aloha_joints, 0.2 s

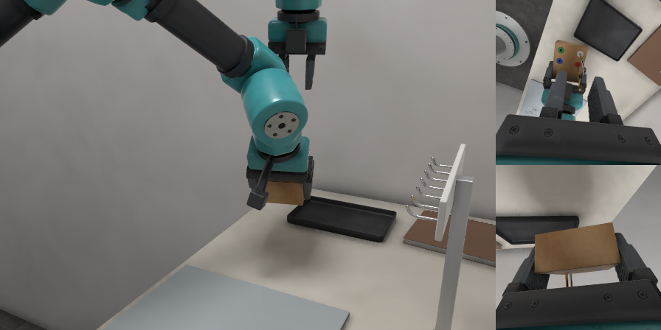R joints -17 53 79 14 35 -67, 732 11 104, 17 52 -84, -95 32 0, 80. L joints -23 54 54 -26 82 -78, 767 66 278, 4 13 -99, 96 -29 0, 31. Camera 584 -741 392, 11 94 -31, 99 -12 -1
[-0.404, 0.948, 0.947, -0.456, 1.427, -1.365, 0.33, -0.297, 0.933, 1.376, 0.243, 0.619, -1.163, 0.85]

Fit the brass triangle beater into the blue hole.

[-0.409, 0.968, 0.906, -0.455, 1.446, -1.384, 0.32, -0.319, 0.908, 1.443, 0.169, 0.499, -0.950, 0.66]
